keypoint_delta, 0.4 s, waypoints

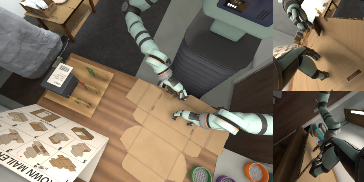R 174 597 182, 16 89 -42, 66 -41 -63, 30, tips 12 10 91, 13 68 91, 5 37 62. L 204 646 82, -12 97 -19, 87 2 -49, 52, tips 13 -7 105, 18 -71 105, 4 -72 105. Base. Camera 662, -2 94 34, 100 2 0

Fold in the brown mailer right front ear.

R493499499502498497495502502t500500500i500500501m500500500 L500515500507498496498500502t501500501i504490500m500500500 B500500500
